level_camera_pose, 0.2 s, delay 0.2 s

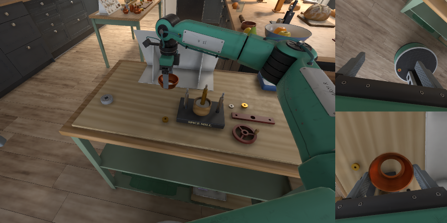R 4 388 570, 0 100 0, 20 0 98, 91. L -489 337 205, 0 100 0, 98 0 21, 110. Base. Camera 528, 0 72 69, 100 0 0
R501597393500600500520500598091 L378584301500600500598500521110 B500500500

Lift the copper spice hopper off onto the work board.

R496616396500600500520500598081
